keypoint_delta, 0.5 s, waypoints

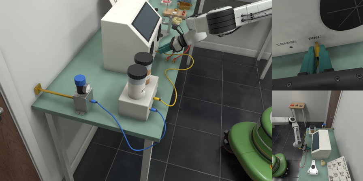R 175 724 1158, -76 61 22, 28 0 96, 13. Base. Camera 1644, 3 67 74, 100 -4 0

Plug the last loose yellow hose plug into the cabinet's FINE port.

R495500501504500512497500488
